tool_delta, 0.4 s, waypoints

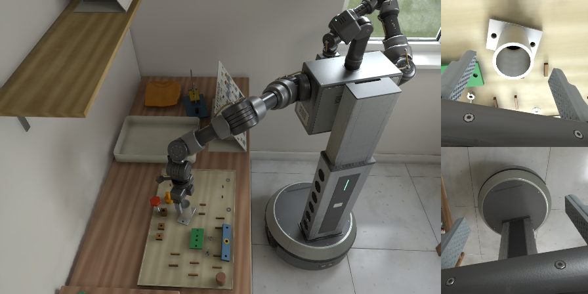R 530 1069 1514, 0 100 0, 98 0 22, 110. L -169 1146 772, 0 100 0, 37 0 93, 84. Base. Camera 2063, -2 73 68, 100 2 0

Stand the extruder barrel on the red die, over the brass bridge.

R500500500 L501498530500501500486
